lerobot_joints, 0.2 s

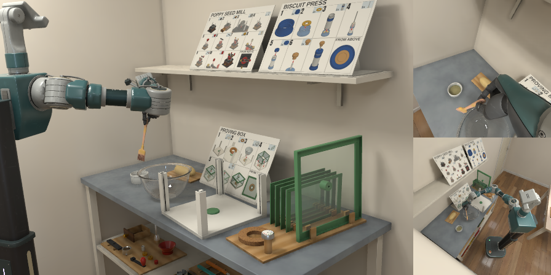R joints 72 59 -68 102 70 -68 52, 584 -200 338, -11 27 -96, 99 -7 -14, 0, tips 15 38 124, 17 54 125, 7 45 63, -10 43 56, -22 41 51. Torso joints 907. Base. Camera -1130 -1194 710, 90 37 -23, 36 -93 -5
{"j1.pos": 72.0, "j2.pos": 58.9, "j3.pos": -68.1, "j4.pos": 102.0, "j5.pos": 69.7, "j6.pos": -68.2, "j7.pos": 51.9, "grip.pos": 0, "thumb_x.pos": 15.4, "thumb_y.pos": 38.2, "thumb_z.pos": 123.7, "index_x.pos": 16.6, "index_y.pos": 53.8, "index_z.pos": 125.0, "middle_x.pos": 6.6, "middle_y.pos": 44.9, "middle_z.pos": 62.7, "ring_x.pos": -10.0, "ring_y.pos": 43.1, "ring_z.pos": 55.8, "little_x.pos": -21.6, "little_y.pos": 41.4, "little_z.pos": 51.3, "t1.pos": 906.8, "forward.pos": 0.0, "left.pos": 0.0, "turn_left.pos": 0.0}

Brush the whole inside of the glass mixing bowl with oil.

{"j1.pos": 70.3, "j2.pos": 59.6, "j3.pos": -68.8, "j4.pos": 105.5, "j5.pos": 65.0, "j6.pos": -60.4, "j7.pos": 49.9, "grip.pos": 0, "thumb_x.pos": 17.4, "thumb_y.pos": 49.9, "thumb_z.pos": 119.6, "index_x.pos": 18.3, "index_y.pos": 43.2, "index_z.pos": 121.0, "middle_x.pos": 6.5, "middle_y.pos": 44.4, "middle_z.pos": 63.1, "ring_x.pos": -10.3, "ring_y.pos": 42.6, "ring_z.pos": 56.0, "little_x.pos": -20.9, "little_y.pos": 40.5, "little_z.pos": 52.0, "t1.pos": 907.1, "forward.pos": 0.0, "left.pos": 0.0, "turn_left.pos": 0.0}
